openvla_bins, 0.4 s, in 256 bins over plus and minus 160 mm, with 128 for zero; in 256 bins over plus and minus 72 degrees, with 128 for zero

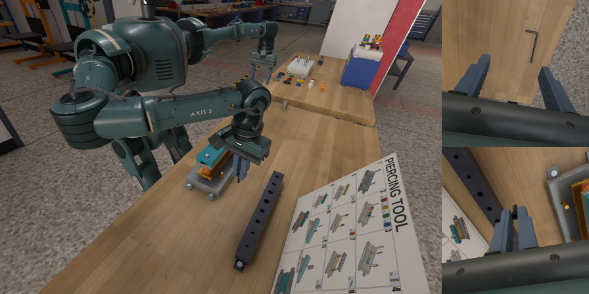R 49 67 549, -6 80 60, -77 -41 48, 9. L 182 -314 995, -6 79 61, -88 -33 33, 65. Base. Camera 549, 6 -79 -61

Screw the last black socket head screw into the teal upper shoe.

95 81 175 130 101 107 0 128 128 128 128 128 128 150 128 128 128
